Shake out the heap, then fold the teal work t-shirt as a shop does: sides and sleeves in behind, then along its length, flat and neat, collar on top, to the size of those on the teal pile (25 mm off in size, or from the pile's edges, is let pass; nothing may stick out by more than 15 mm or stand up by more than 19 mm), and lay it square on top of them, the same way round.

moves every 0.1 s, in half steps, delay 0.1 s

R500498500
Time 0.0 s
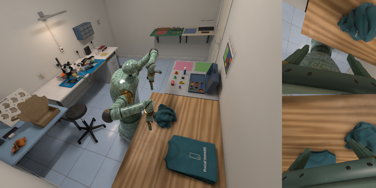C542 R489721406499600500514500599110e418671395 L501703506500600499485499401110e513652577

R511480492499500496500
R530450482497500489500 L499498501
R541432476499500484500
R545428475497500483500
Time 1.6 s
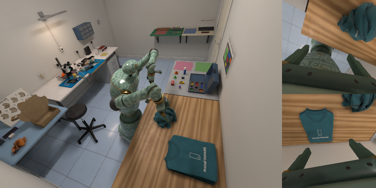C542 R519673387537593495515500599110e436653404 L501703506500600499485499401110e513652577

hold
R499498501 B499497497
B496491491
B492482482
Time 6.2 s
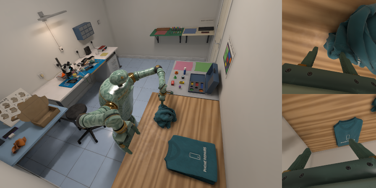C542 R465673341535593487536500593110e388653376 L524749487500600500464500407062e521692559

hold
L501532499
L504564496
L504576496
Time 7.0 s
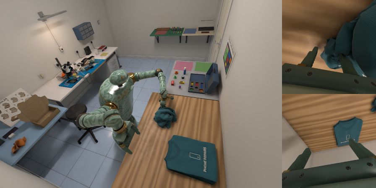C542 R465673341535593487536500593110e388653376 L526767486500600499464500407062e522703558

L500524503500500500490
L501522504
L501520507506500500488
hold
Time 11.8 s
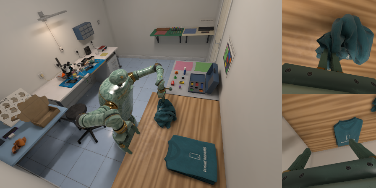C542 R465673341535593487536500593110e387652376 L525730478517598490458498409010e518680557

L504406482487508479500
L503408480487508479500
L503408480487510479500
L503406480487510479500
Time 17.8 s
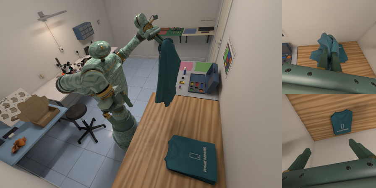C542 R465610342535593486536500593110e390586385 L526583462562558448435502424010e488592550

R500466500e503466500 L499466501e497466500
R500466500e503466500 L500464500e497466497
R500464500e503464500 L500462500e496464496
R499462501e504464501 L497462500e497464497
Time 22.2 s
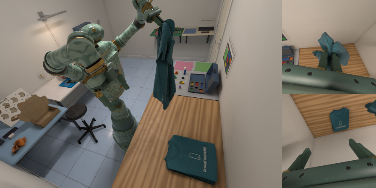C542 R465585342534593486536500593110e391561385 L526558462562559448435501424010e487568549

L506502500
hold
hold
hold
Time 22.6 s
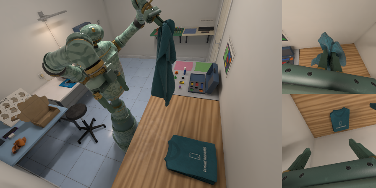C542 R466586341534593486536500593110e391561385 L527559462562559448435501424010e487568549

L494498497
L496496499
hold
hold
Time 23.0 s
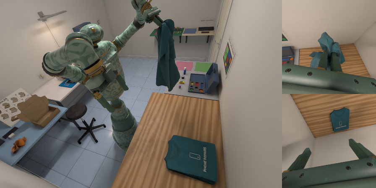C542 R465586341534593487536500593110e391561385 L526558461562559448435501424010e487568549

hold
L497498500
hold
hold
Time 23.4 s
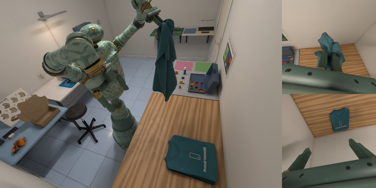C542 R465586341534593486536500593110e391561385 L526558462562559448435501424010e487568549

hold
hold
hold
hold
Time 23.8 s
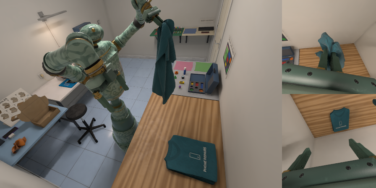C542 R465586341534593486536500593110e391561385 L526558462562559448435501424010e487568549

hold
hold
hold
hold
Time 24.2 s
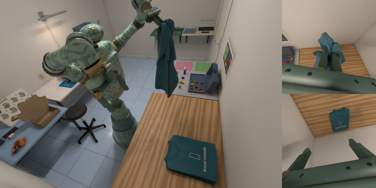C542 R465586341534593486536500593110e391561385 L526558462562559448435501424010e487568549

hold
hold
hold
hold
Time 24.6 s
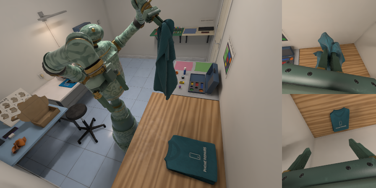C542 R465586341534593486536500593110e391561385 L526558462562559448435501424010e487568549

hold
hold
hold
hold
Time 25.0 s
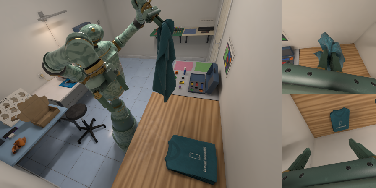C542 R465586341534593486536500593110e391561385 L526558462562559448435501424010e487568549

hold
hold
hold
hold
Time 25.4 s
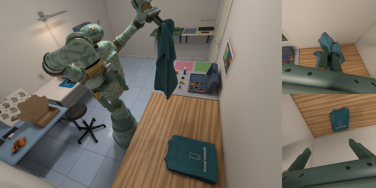C542 R465586341534593486536500593110e391561385 L526558462562559448435501424010e487568549

hold
hold
hold
hold
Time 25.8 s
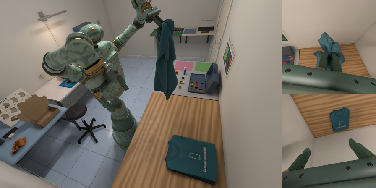C542 R465586341534593486536500593110e391561385 L526558462562559448435501424010e487568549

hold
hold
hold
hold
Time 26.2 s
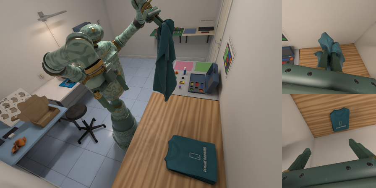C542 R465586341534593486536500593110e391561385 L526558462562559448435501424010e487568549

hold
hold
hold
hold
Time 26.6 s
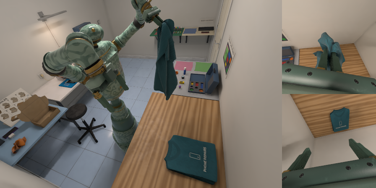C542 R465586341534593486536500593110e391561385 L526558462562559448435501424010e487568549

hold
hold
hold
hold
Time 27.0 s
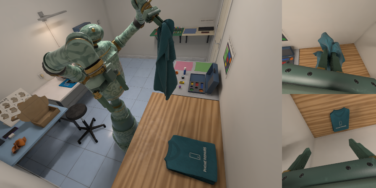C542 R465586341534593486536500593110e391561385 L526558462562559448435501424010e487568549

hold
hold
hold
hold
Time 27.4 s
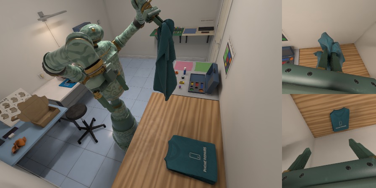C542 R465586341534593486536500593110e391561385 L526558462562559448435501424010e487568549

R499504501 L499504501
R500514500e499514499 L500512500e503516497
R500524500e501528499 L500522500e503528494
R500532500e501536499 L500532500e503536497
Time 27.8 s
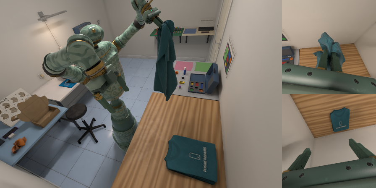C542 R465589341534593486536500593110e391565385 L526562462562559448435501424010e488571549

R500538500e497540497 L500540500e506542500
R499548501e494542494 L499548501e507546501
R499548501e494542494 L499548501e507546501
R499544501e496542496 L500544500e507544501
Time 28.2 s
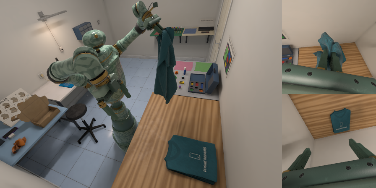C542 R466599341534593486536500593110e390574384 L527572462562559448435501424010e489581549

R500540500e500540497 L500542500e506542500
R500540500e500540497 L499540501e506540500
R499538501e500540497 L499536501e504538499
R499538501e500540497 L499536501e504538499
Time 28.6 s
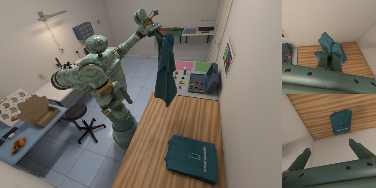C542 R466608341534593486536500593110e389583383 L527581461562559448435501424010e491590549

R499542501e500542497 L497540500e506542500
R499542499e500542497 L500542500e507542499
R499538499e500542497 L500540500e507540499
R499538501e500540497 L499538501e506540500
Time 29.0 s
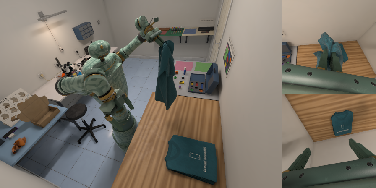C542 R466618341534593487536500593110e389592383 L527591461562559448435501424010e492600549

R499542501e500542497 L499542501e507542499
R499542501e500542497 L499542501e507542499
R500544500e499544496 L499542501e508542500
R500542500e500544494 L499540501e508540500
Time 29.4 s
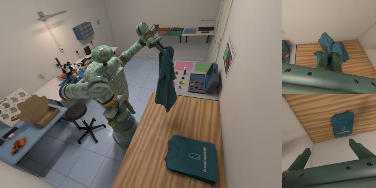C542 R466628341534593487536500593110e389602382 L527600461562559448435501424010e494609550

R499538501e501540496 L500538500e507538499
R499540501e499542496 L499542501e508540500
R499540501e499542496 L499540501e507538501
R499540501e499542496 L499540501e507538501
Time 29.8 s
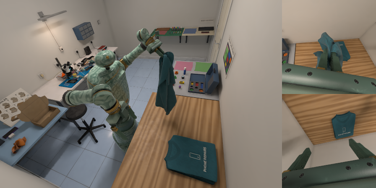C542 R466637341534593486536500593110e388611381 L527610461562559448435501424010e495618550

R496540501e497542497 L497540500e508538500
R496534501e499540499 L496534501e506534500
R496526501e503536500 L496526501e503532497
R496516501e501524501 L497516503e501520499
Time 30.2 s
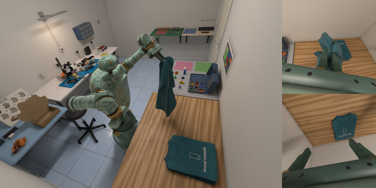C542 R466645341535593487536500593110e388620381 L527617461562559448435501424010e497626550

R499506501e499510501 L497506503
R497500503e499500501 L494498503
hold
hold
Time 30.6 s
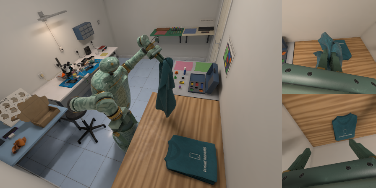C542 R465645342535593487536500593110e388621381 L526618462562559448435501424010e497627550

hold
R500502500
hold
hold
hold
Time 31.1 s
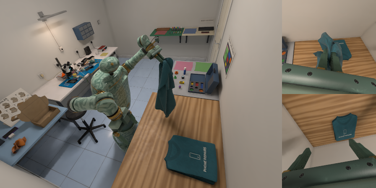C542 R465645341535593487536500593110e388621381 L526618462562559448435501424010e497627550

R500500500
hold
hold
hold
L487498487499514499500
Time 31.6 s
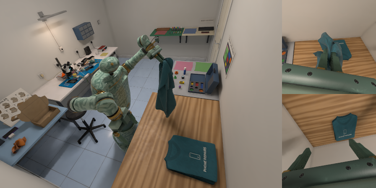C542 R465645341534593487536500593110e388621381 L526618462562559448435501424010e497627550

L473498473497530500500
L466498469496534501500
L468498470496534501500
L468498470497534500500
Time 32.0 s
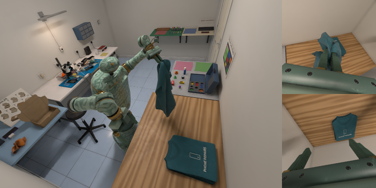C542 R465646341534593487536500593110e388621381 L520618455548558434419500441010e499631549

L468498470496534499500
L468498470494534500500
L468498470496534501500
L466498472496534501500
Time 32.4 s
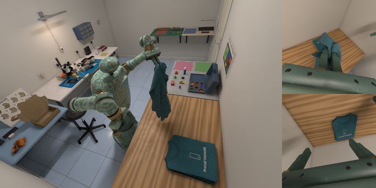C542 R465646341534593487536500593110e388621381 L513618449529556423407499464009e502636545

L466498472496534501500
L466498472497534500500
L466498474497534500500
L466498474496532501500
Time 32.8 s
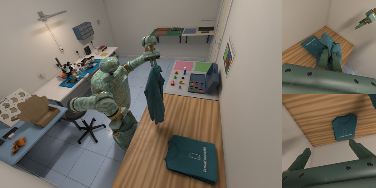C542 R465646341534593487536500593110e388621381 L506618442508554416401498489009e503640539

L466498474496532501500
L466496474496534499500
L468496476496534499500
L468498476496534501500
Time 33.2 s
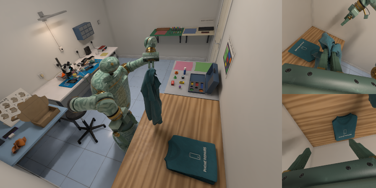C542 R465646341534593487536500593110e388621381 L499618436487552416401498514009e503643531

L466498477496532501500
L465498476496532501500
L465498476496534501500
L466496477497534500500
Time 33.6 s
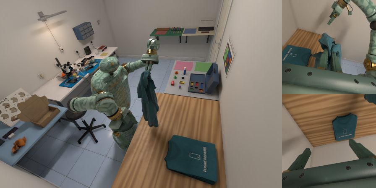C542 R465646341534593487536500593110e388621381 L492617431465550420408498539009e500644522

L468496479497532500500
L468496479497532500500
L469496480496532501500
L469496480496534501500
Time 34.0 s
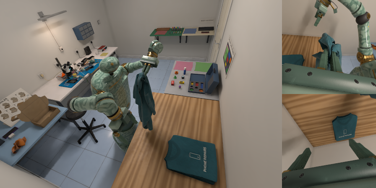C542 R465646341534593487536500593110e388621381 L485617426446548430420499561009e493641512

L470498481497530500500
L479510487500520497500
L492520497503510497500
L500522506503506497500
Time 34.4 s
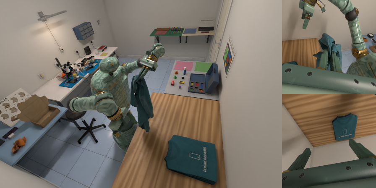C542 R465646341535593487536500593110e388621381 L480619423436549440432500573009e484637504

L503524506503504497500
L500524503503504497500
L499528504503506497500
L511548517506504494500
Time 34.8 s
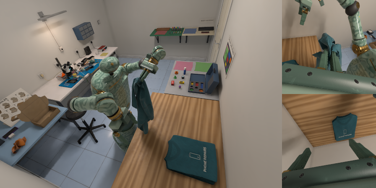C542 R465646341535593487536500593110e388621381 L481625424435551443434500575009e487641504

L528568531509504492500e547566519
Re499500501 L535576538509504492500e548568523
L532578538509504492500
L534580534509504492500
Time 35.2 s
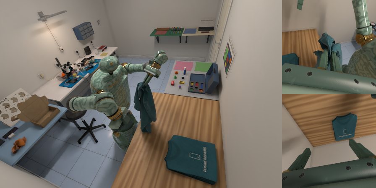C542 R465646341534593487536500593110e388621381 L488642431438558447435500576009e497656510

L534574534507504490500
L531576537507504490500
L532576538509504492500
L534578537509504492500
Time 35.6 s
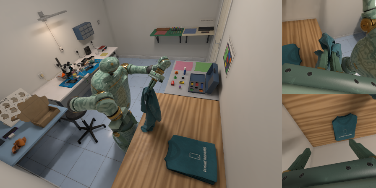C542 R465645341535593487536500593110e388621381 L495659438442565452437500577009e503667517

L534578534509504492500
L532576536509502492500
L532576536509502489500
L534578537509504489500
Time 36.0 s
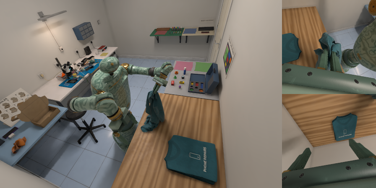C542 R465646341534593487536500593110e388621381 L503676446446572457438500578009e507677524

L532576536509504492500
L532574536509502492500
L535574536507502490500
L539572543506502492500
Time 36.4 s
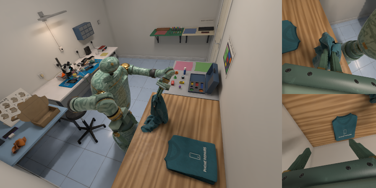C542 R465646341534593487536500593110e388621381 L511694453450578462439500579009e508686530

L544568547507502493500
L545566548507502493500
L545566548506500492500
L544566550506500492500
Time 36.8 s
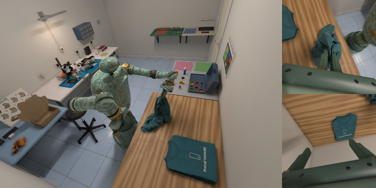C542 R465646341534593487536500593110e388621381 L521709464455582466440500580009e509693538

L544566550506500492500
L545566548506500492500
L545566548506500492500e491532514
L545566548506500492500e490532510
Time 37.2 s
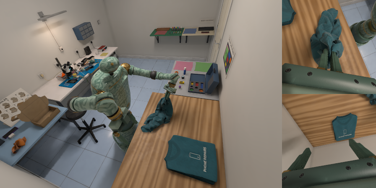C542 R465646341535593487536500593110e388621381 L531724475460586469439500580009e507700543

L546566550506502492500e491528508
L546566550506502492500e491524506
L545566548506500492500
L545566548506500492500
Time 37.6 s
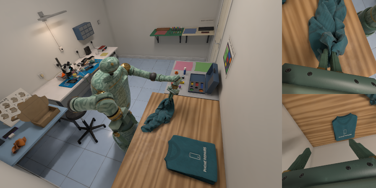C542 R466646341534593487536500593110e388621381 L541739486464589473440500580009e505705544

L546566547506500492500
L548566548506500492500
L548566548507500490500
L549566550507500490500
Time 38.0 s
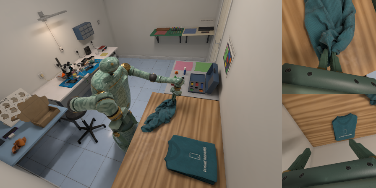C542 R465646341534593487536500593110e388621381 L552754496468592477440499580009e504707542

L545560545504500490500
L528536528503498492500
L513510510
hold
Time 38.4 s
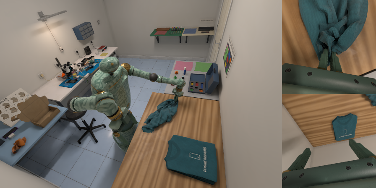C542 R465646341534593487536500593110e388621381 L558763503472594479439500579009e505704540

hold
hold
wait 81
R497500500500502500500
R493502496497506500500
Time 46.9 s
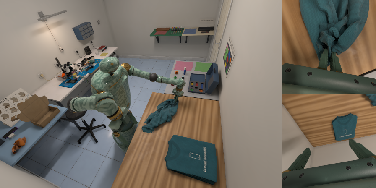C542 R465646341534593487537500593110e388621381 L558763503473594479439500579009e505704540

R486506491497512500500
R479510487499518501500
R472514483497522503500
R468516479494528503500
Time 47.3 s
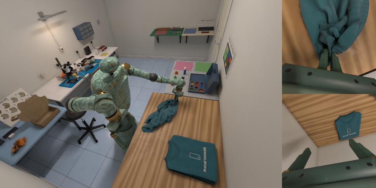C542 R461648338531593480548502588110e384621381 L558763503473594479439500579009e505704540

R462520476493534501500
R455526474493538499500
R448532473493540499500
R445538470493544496500
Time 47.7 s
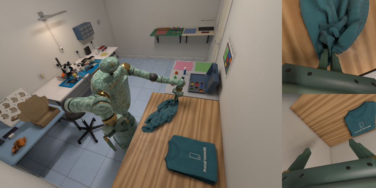C542 R452654333524591468571506570110e376622382 L558763503473594479439500579009e505704540

R445544470492546491500
R445554470490546490500
R452566471490542484500
R470572473489534480500e455540486
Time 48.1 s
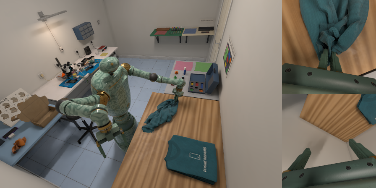C542 R441667326519587454591503542110e366626383 L558763503473594479439500579009e505704540

R493574476489524477500e466550477
R520576480489514474500e479554473 L500500500
R542574489489502472500
R562568500492492469500
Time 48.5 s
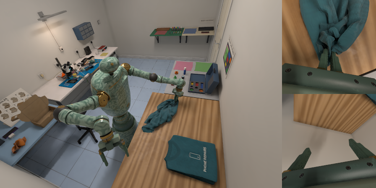C542 R445684322529578444594488532110e360638377 L558763503473594479439500579009e505704540

R579566512492486466500
R593562526493478465500
R603550541493472462500
R609536558495468458500
